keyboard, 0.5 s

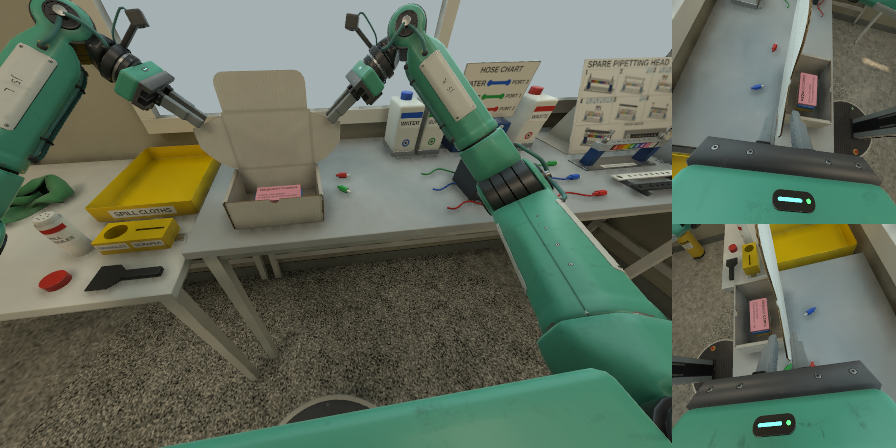R -8 185 557, -72 69 -10, -13 1 99, 19. L -305 179 517, 71 70 8, 13 -2 -99, 20. Base. Head -8 44. Camera 391, 0 70 72, 100 0 0

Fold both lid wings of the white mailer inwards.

R> a13 f12 s3 x12 L> d13 f13 w2 x10
